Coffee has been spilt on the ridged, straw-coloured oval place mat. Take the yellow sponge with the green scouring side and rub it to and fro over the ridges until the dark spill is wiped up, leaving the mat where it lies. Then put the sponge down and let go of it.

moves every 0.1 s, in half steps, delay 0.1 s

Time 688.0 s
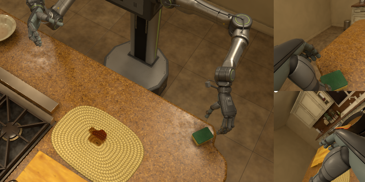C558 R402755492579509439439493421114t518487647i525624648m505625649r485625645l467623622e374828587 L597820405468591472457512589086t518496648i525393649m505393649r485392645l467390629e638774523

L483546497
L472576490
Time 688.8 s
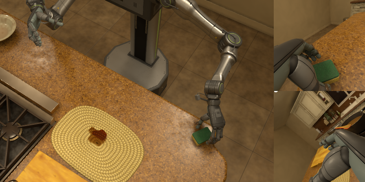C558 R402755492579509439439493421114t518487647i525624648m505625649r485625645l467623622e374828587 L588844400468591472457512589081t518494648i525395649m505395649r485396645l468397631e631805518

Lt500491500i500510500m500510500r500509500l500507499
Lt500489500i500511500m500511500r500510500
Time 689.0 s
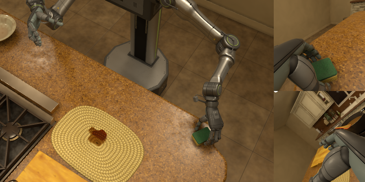C558 R402755492579510439439493421114t518487647i525624648m505625649r485625645l467623622e374828587 L588846400468591472457512589070t518489648i525400649m505401649r485401645l468402631e630807518

Lt500489500i500511500m500511500r500511500l499506499
Lt500490500i500505500m500505500r500505500
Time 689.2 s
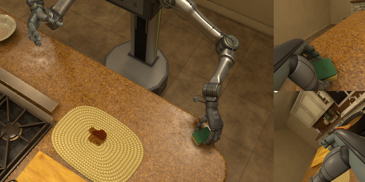C558 R402755492579510439439493421114t518487647i525624648m505625649r485625645l467623622e374828587 L588846400468591472457512589059t518484648i525407649m505407649r485407645l467405630e630807518

Li500505500m500505500r500505500l500505500
Lt500497500i500505500m500504500
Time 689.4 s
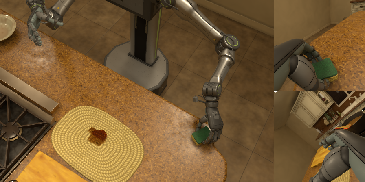C558 R402755492579509439439493421114t518487647i525624648m505625649r485625645l467623622e374828587 L588846400468591472457512589054t518481648i525409650m505409649r485409645l467408630e630807518

Li500502500m500501500r500505500l500504500
Lt500492499i500505499m500503499r500506500l500505500
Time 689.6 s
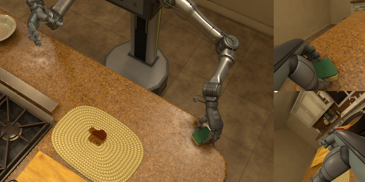C558 R402755492579509439439493421114t518487647i525624648m505625649r485625645l467623622e374828587 L588846400468591472457512589054t519482648i525411650m505411650r485411645l467410630e630807518

Lt500486498i500507499m500504499
Lt500484498i500508499m500505499
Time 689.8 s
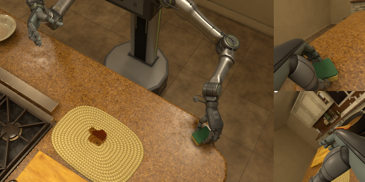C558 R402755492579509439439493421114t518487647i525624648m505625649r485625645l467623622e374828587 L588846400468591472457512589048t519478648i525413649m505412649r485414645l467414630e630807518

Lt500485498i500507499m500505499r500504500l500502500
Lt500487498i500507499m500505499r500505500l500503500
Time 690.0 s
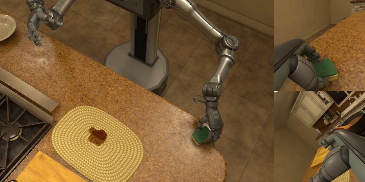C558 R402755492579509439439493421114t518487647i525624648m505625649r485625645l467623622e374828587 L588846400468591472457512589044t519475648i525415649m505413649r485415645l467414630e630807518

Lt499489498m500505499r500505500l500503500
L501496502t499493499i500504500r500505499l500503500
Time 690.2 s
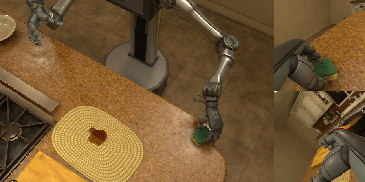C558 R402755492579509439439493421114t518487647i525624648m505625649r485625645l467623622e374828587 L588846400468591472457512589040t520473648i525416649m505414649r485417645l467416630e630807518

Lt499496499m500503500
Lt499497500i500502500r500504499l500502500
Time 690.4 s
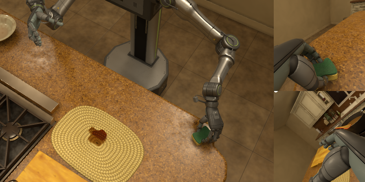C558 R402755492579509439439493421114t518487647i525624648m505625649r485625645l467623622e374828587 L588846400469591472457512589041t519474648i525416649m505415649r485418645l467417630e630807518

Lt499497500r500504500l500502500
Lt499496500i500502500
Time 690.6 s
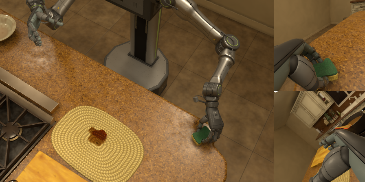C558 R402755492579510439439493421114t518487647i525624648m505625649r485625645l467623622e374828587 L588846400469591472457512589044t519477648i525416649m505415649r485419645l467419630e630807518

L498498504
R501500502 L495494503t499495499
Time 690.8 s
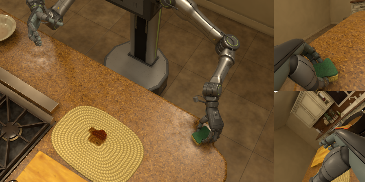C558 R402755492579509439439493421114t518487647i525624648m505625649r485625645l467623622e374828587 L588846400469591472457513589045t519478649i525416650m505415649r485419645l467419630e630807518

R507512493501498504500 L487478502500502500500
R516528480503496508500 L470458498500506500500t499495499i500502499
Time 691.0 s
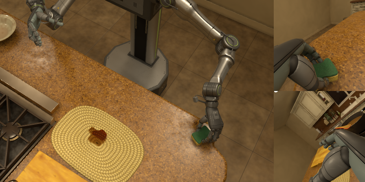C558 R402756491579511439440493420114t518487647i525624648m505625649r485625645l467623622e374828587 L587844400468591472457512590046t519479648i525416650m505416649r485419645l467419630e629807517

R525548462506494516500 L439446495500510500500
R533566449509490521500 L411446492500512500500
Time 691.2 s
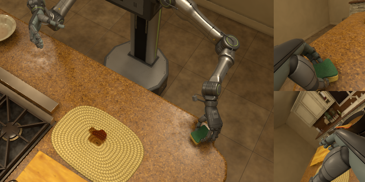C558 R405761487579516441442491419114t518487647i525624648m505625649r485625645l467623622e377829585 L581839399467591473460512591046t519479648i525416649m505416649r485419645l467419630e628806515

R539578440511488527500 L390456489500516500500
R542586436514486532500 L381462488500518500500
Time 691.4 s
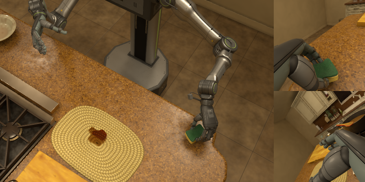C558 R408767483580522444445490417114t518487647i525624648m505625649r485625645l467623622e383831582 L573836398467591475463512592046t519479648i525416649m505416649r485419645l467419630e623809511

R540588437514484536500 L377470488498520501500
R541588442514484536500 L377476488498520501500t499494499
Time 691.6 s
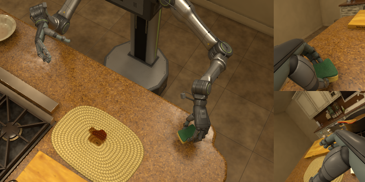C558 R412775477580533450451488414114t518487647i525624648m505625649r485625645l467623622e388831578 L562834396465591477469512594046t519479648i525416649m505416649r485419645l467419630e616812506

R538586446514484536500 L377482488498522501500
R538586448515484538500 L376484487500522500500
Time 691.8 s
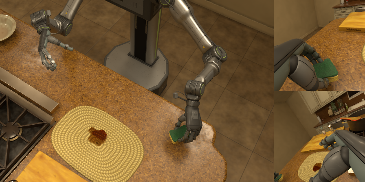C558 R415784472578544455457487411114t518487647i525624648m505625649r485625645l467623622e392830575 L551832395463591479475512596046t519480648i525416649m505416649r485419645l467419630e608816502

R536586450515484538500 L374486488500522500500
R534588453515484538500 L374490488500522500500
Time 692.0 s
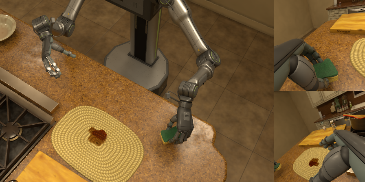C558 R418793467574555462463486408114t518487647i525624648m505625649r485625645l467623622e397828572 L540831394462591482482512598046t519480648i525416649m505416649r485419645l467419630e598819498

R532588455515484538500 L374494488498524501500
R532590457514484539500 L376496487498524501500
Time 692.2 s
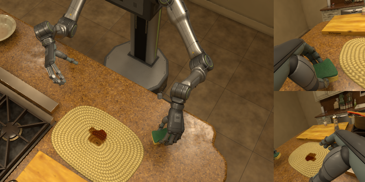C558 R421801463569565469470487406114t518487647i525624648m505625649r485625645l467623622e401827569 L529831392461591485489512599046t519480648i525416649m505416649r485419645l467419630e589821494

R532596457514484539500 L376498487498522501500
R531602460514484539500 L374500488500522500500
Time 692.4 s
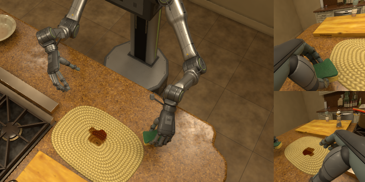C558 R424811459563574475476488404114t518487647i525624648m505625649r485625645l467623622e405825566 L517831391460591487496512599046t519480648i525416649m505416649r485419645l467419630e579822491

R531608463514484536500 L375504489500522500500
R528610467512486533500 L375506489498520501500
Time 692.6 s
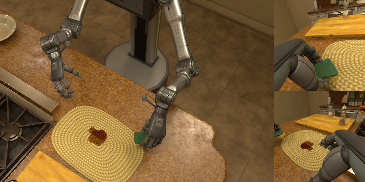C558 R427823455553583484485491402114t518487647i525624648m505625649r485625645l467623622e410823564 L503832389459591491505512599046t519480648i525416649m505416649r485419645l467419630e569822488

R523608473510488529500 L377512488498518501500
R517604482509490525500 L377516488498518501500
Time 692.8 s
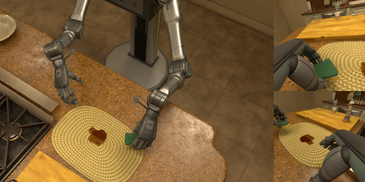C558 R428831453548587488488493401114t518487647i525624648m505625649r485625645l467623622e414823562 L495833388458591493509512599046t519480648i525416649m505416649r485419645l467419630e559822487

R509584489507494517500 L380524489499518498500
R504564495 L388530490497516499500
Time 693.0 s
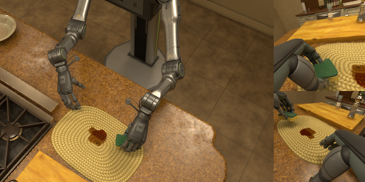C558 R429842451542591492492495400114t518487647i525624648m505625649r485625645l467623622e416823562 L481836386458591496517512598046t519480648i525416649m505416649r485419645l467419630e549820486

R503544501 L406536493499510498500
R502530503498500501500 L430538496498506501500
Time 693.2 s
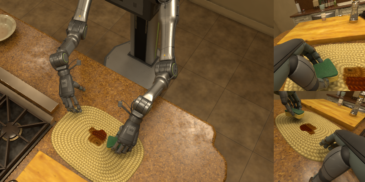C558 R429845451541591492492495400114t518487647i525624648m505625649r485625645l467623622e417824562 L474839385458591497520512597046t519480648i525416649m505416649r485419645l467419630e541818485

R501516504 L458536499
R501506504 L481532501
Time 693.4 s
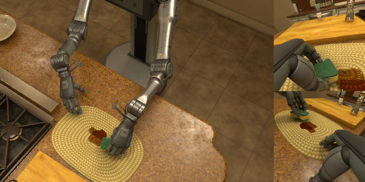C558 R429847451541591491492494401114t518487647i525624648m505625649r486626644l467623622e418825562 L469842385458591498521512597046t519480648i525416649m505416649r485419645l467419630e537818486

L494520502500500500500
hold
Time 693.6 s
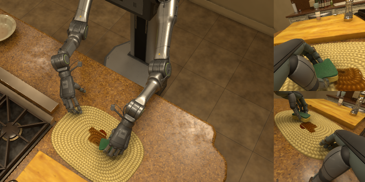C558 R429847451540591491492493401114t518487647i525624648m505625649r486626644l467623622e418826563 L469844385458591498521512597047t519480648i525416649m505416649r485420645l467419630e536818486

L499502503
Rr498499501
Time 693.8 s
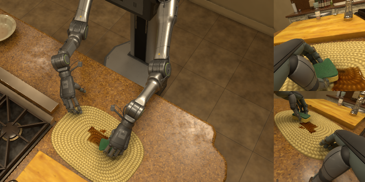C558 R429847451540591490492493401114t518487647i525624648m505625649r486626644l467623622e418826563 L469845385458591498521512597047t519480648i525416649m505416649r485420645l467419630e536818486

hold
hold
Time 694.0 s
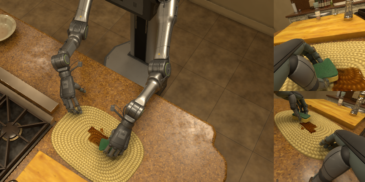C558 R429847451540591490492493401114t518487647i525624648m505625649r486626645l467623622e418826563 L469845385458591498521512597047t519480648i525416649m505416649r485420645l467419630e536818486

L482500512
Rr498499500 L459500525
